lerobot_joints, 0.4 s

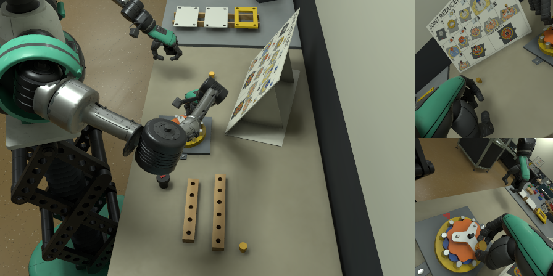R joints 71 42 -93 96 105 -50 -56, 409 -45 81, -1 2 -100, -12 99 2, 13, tips 15 32 124, 24 60 125, 6 61 125, -10 40 63, -21 40 56. L joints 86 83 -114 127 43 -37 45, 396 257 100, 1 0 -100, -94 34 -1, 11, tips 17 -28 106, 17 -66 108, 6 -44 74, -10 -40 66, -21 -39 59. Torso joints 362. Base. Camera 141 -1041 1051, 21 67 -72, 95 -30 0
{"right_j1.pos": 71.2, "right_j2.pos": 42.2, "right_j3.pos": -92.5, "right_j4.pos": 95.7, "right_j5.pos": 105.5, "right_j6.pos": -50.1, "right_j7.pos": -56.3, "right_grip.pos": 14, "right_thumb_x.pos": 14.7, "right_thumb_y.pos": 32.4, "right_thumb_z.pos": 124.5, "right_index_x.pos": 23.7, "right_index_y.pos": 60.2, "right_index_z.pos": 125.3, "right_middle_x.pos": 5.7, "right_middle_y.pos": 61.1, "right_middle_z.pos": 124.7, "right_ring_x.pos": -10.1, "right_ring_y.pos": 40.2, "right_ring_z.pos": 62.6, "right_little_x.pos": -21.0, "right_little_y.pos": 39.5, "right_little_z.pos": 56.5, "left_j1.pos": 86.1, "left_j2.pos": 83.4, "left_j3.pos": -113.5, "left_j4.pos": 126.5, "left_j5.pos": 43.5, "left_j6.pos": -36.5, "left_j7.pos": 45.3, "left_grip.pos": 12, "left_thumb_x.pos": 17.1, "left_thumb_y.pos": -28.4, "left_thumb_z.pos": 106.1, "left_index_x.pos": 17.5, "left_index_y.pos": -65.5, "left_index_z.pos": 107.7, "left_middle_x.pos": 6.1, "left_middle_y.pos": -43.5, "left_middle_z.pos": 74.1, "left_ring_x.pos": -9.9, "left_ring_y.pos": -40.3, "left_ring_z.pos": 65.8, "left_little_x.pos": -20.9, "left_little_y.pos": -39.5, "left_little_z.pos": 59.2, "t1.pos": 362.2, "forward.pos": 0.0, "left.pos": 0.0, "turn_left.pos": 0.0}

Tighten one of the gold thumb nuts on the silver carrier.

{"right_j1.pos": 72.2, "right_j2.pos": 48.9, "right_j3.pos": -97.8, "right_j4.pos": 111.4, "right_j5.pos": 64.1, "right_j6.pos": -36.3, "right_j7.pos": 8.3, "right_grip.pos": 0, "right_thumb_x.pos": 17.3, "right_thumb_y.pos": 37.1, "right_thumb_z.pos": 123.3, "right_index_x.pos": 23.2, "right_index_y.pos": 57.9, "right_index_z.pos": 124.4, "right_middle_x.pos": 5.7, "right_middle_y.pos": 59.5, "right_middle_z.pos": 124.2, "right_ring_x.pos": -10.0, "right_ring_y.pos": 40.7, "right_ring_z.pos": 58.9, "right_little_x.pos": -20.9, "right_little_y.pos": 39.9, "right_little_z.pos": 53.7, "left_j1.pos": 86.0, "left_j2.pos": 83.3, "left_j3.pos": -113.6, "left_j4.pos": 126.5, "left_j5.pos": 43.3, "left_j6.pos": -36.6, "left_j7.pos": 45.4, "left_grip.pos": 12, "left_thumb_x.pos": 18.0, "left_thumb_y.pos": -28.3, "left_thumb_z.pos": 106.3, "left_index_x.pos": 17.5, "left_index_y.pos": -65.8, "left_index_z.pos": 107.5, "left_middle_x.pos": 6.1, "left_middle_y.pos": -43.7, "left_middle_z.pos": 73.6, "left_ring_x.pos": -9.9, "left_ring_y.pos": -40.3, "left_ring_z.pos": 65.6, "left_little_x.pos": -21.1, "left_little_y.pos": -39.1, "left_little_z.pos": 59.2, "t1.pos": 362.6, "forward.pos": 0.0, "left.pos": 0.0, "turn_left.pos": 0.0}
